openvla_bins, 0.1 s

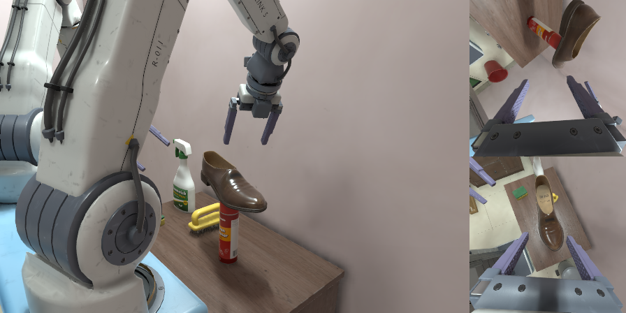R 26 -41 763, -19 67 72, 97 0 26, 80. L -213 -6 863, 76 64 -10, 64 -72 27, 80. Camera 1377, 3 -95 -31

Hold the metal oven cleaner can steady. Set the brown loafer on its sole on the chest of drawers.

125 134 141 128 120 124 255 133 143 131 111 116 121 255
